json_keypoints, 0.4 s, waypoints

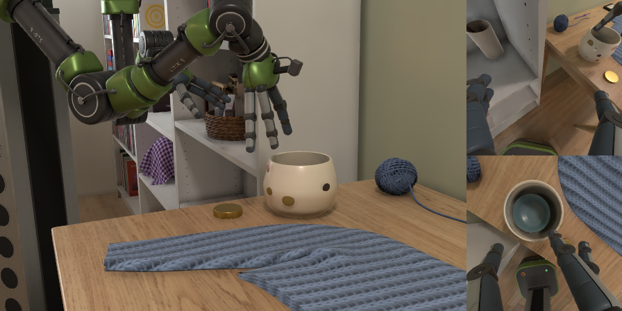R 694 -205 141, 17 -3 -99, -9 -100 2, 98, tips 0 -75 145, 12 15 157, -12 65 152. L 473 -2 149, 76 7 -65, 9 -100 0, 126, tips 0 87 139, 12 -85 140, -12 -85 140. Camera 1055 -1156 350, -41 88 -24, 91 41 -3
{"right": {"points": [673.9, -200.8, 258.9, 698.9, -146.1, 139.6, 688.6, -263.3, 141.7], "thumb": [0.0, -75.1, 145.2], "index": [11.5, 14.5, 156.9], "middle": [-11.5, 64.8, 152.1]}, "left": {"points": [382.2, -10.5, 227.0, 479.9, -74.6, 148.9, 466.4, 70.9, 149.3], "thumb": [0.0, 86.9, 138.5], "index": [11.5, -85.2, 139.9], "middle": [-11.5, -85.2, 139.8]}}

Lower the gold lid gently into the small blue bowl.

{"right": {"points": [569.4, -205.2, 208.9, 621.5, -146.5, 99.1, 602.8, -268.4, 94.4], "thumb": [0.0, -75.4, 145.1], "index": [11.5, 16.2, 157.3], "middle": [-11.5, 77.8, 147.0]}, "left": {"points": [381.8, -10.3, 226.6, 479.5, -74.3, 148.6, 466.0, 71.2, 149.1], "thumb": [0.0, 87.1, 138.3], "index": [11.5, -85.8, 139.5], "middle": [-11.5, -85.5, 139.3]}}
